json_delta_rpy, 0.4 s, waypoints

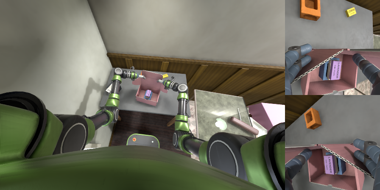R 621 -116 230, 53 32 -79, -21 -85 -48, 76, tips 0 -47 146, 12 45 147, -12 47 146. L 661 93 230, 38 -48 -79, -12 -87 47, 75, tips 0 46 146, 12 -45 147, -12 -47 147. Base. Camera 98 8 976, 46 5 -89, 11 -99 0

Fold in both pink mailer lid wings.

{"right": {"position": {"x": -12.1, "y": 21.6, "z": 0.2}, "rotation": {"roll": 11.7, "pitch": 8.2, "yaw": 1.9}, "grip": 0.59, "thumb": {"thumb_x": 0.0, "thumb_y": 0.4, "thumb_z": -0.2}, "index": {"index_x": 0.0, "index_y": 0.4, "index_z": 0.0}, "middle": {"middle_x": 0.0, "middle_y": -2.8, "middle_z": 1.0}}, "left": {"position": {"x": -20.8, "y": -18.6, "z": 0.6}, "rotation": {"roll": -3.0, "pitch": 2.2, "yaw": 5.1}, "thumb": {"thumb_x": 0.0, "thumb_y": 1.4, "thumb_z": -1.0}, "index": {"index_x": 0.0, "index_y": 0.5, "index_z": -0.1}, "middle": {"middle_x": 0.0, "middle_y": 3.7, "middle_z": 0.0}}, "base": {"forward": -0.1, "left": 0.0, "turn_left": 0.0}}
